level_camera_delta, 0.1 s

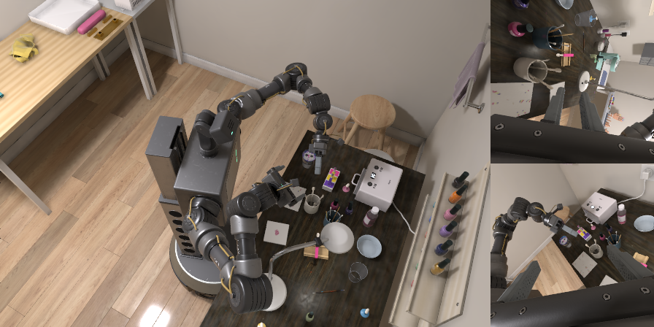R 141 1134 673, 52 60 61, 55 31 -77, 110. L 284 1354 856, -10 58 -81, -26 -80 -54, 26. Base. Camera 1583, -1 83 55, 100 2 0

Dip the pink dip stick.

R500500500 L482505445505521467500
